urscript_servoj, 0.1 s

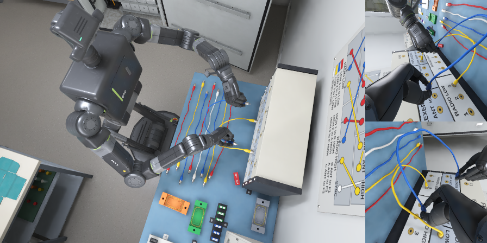R joints 30 22 -35 103 35 -55 -61, 554 -69 129, 76 -8 -65, 11 99 0, 1, tips 14 35 124, 16 58 126, 7 45 63, -10 43 56, -22 42 51. L joints 44 31 -37 106 51 -60 -60, 562 98 221, 77 3 -64, -3 100 0, 1, tips 14 -35 124, 16 -58 126, 6 -45 63, -10 -43 56, -22 -42 51. Torso joints 387. Base. Camera 529 -346 1150, -21 29 -93, 95 29 -12
servoj([0.5300, 0.3790, -0.6034, 1.7902, 0.6063, -0.9561, -1.0613]) # right
rq_move(252) # right
set_thumb([0.014, 0.035, 0.124]) # right
set_index([0.016, 0.058, 0.126]) # right
set_middle([0.007, 0.045, 0.063]) # right
set_ring([-0.010, 0.043, 0.056]) # right
set_little([-0.022, 0.042, 0.051]) # right
servoj([0.7601, 0.5393, -0.6378, 1.8469, 0.8814, -1.0505, -1.0414]) # left
rq_move(251) # left
set_thumb([0.014, -0.035, 0.124]) # left
set_index([0.016, -0.058, 0.126]) # left
set_middle([0.006, -0.045, 0.063]) # left
set_ring([-0.010, -0.043, 0.056]) # left
set_little([-0.022, -0.042, 0.051]) # left
set_torso([0.387])
set_base([0.000, 0.000, 0.0000])

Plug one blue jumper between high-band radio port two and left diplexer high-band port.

servoj([0.5853, 0.3681, -0.6288, 1.5917, 0.7586, -0.8379, -1.2422]) # right
rq_move(255) # right
set_thumb([0.016, 0.051, 0.119]) # right
set_index([0.018, 0.042, 0.119]) # right
set_ring([-0.011, 0.043, 0.055]) # right
servoj([0.7622, 0.5390, -0.6380, 1.8441, 0.8904, -1.0500, -1.0482]) # left
rq_move(255) # left
set_thumb([0.016, -0.044, 0.122]) # left
set_index([0.017, -0.050, 0.124]) # left
set_ring([-0.010, -0.043, 0.055]) # left
set_little([-0.021, -0.042, 0.051]) # left
set_base([0.000, 0.000, -0.0001])
